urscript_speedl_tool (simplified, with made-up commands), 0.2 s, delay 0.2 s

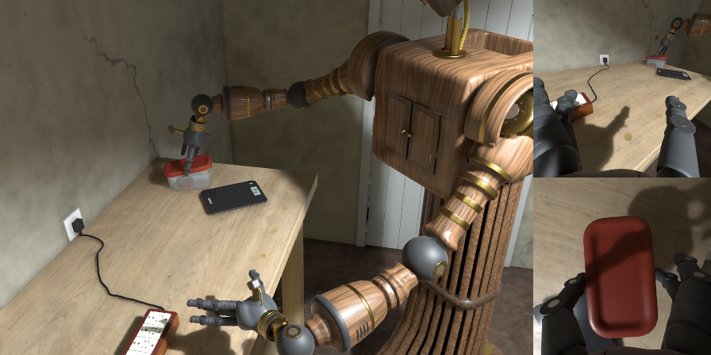R -323 846 1608, -32 95 -1, -7 -1 100, 93, tips 0 -59 145, 23 78 145, 0 52 147, -23 88 141. L -124 796 882, -63 6 78, 78 2 62, 126, tips 0 76 145, 23 -103 129, 0 -74 147, -23 -102 129. Camera 936, -2 50 87, 100 4 0

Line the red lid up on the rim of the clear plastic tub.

right: speedl(in_tool([-0.018, 0.001, 0.017, -0.03, 0.27, -0.01]), a=5)
right: rq_move(97)
right: set_thumb([0.000, 0.000, 0.000])
right: set_index([0.000, 0.000, 0.000])
right: set_middle([0.000, 0.000, 0.000])
right: set_ring([0.000, 0.000, 0.000])
left: speedl(in_tool([0.000, 0.000, 0.000, 0.00, 0.00, 0.00]), a=5)
left: rq_move(0)
left: set_thumb([0.000, 0.000, 0.000])
left: set_index([0.000, 0.000, 0.000])
left: set_middle([0.000, 0.000, 0.000])
left: set_ring([0.000, 0.000, 0.000])
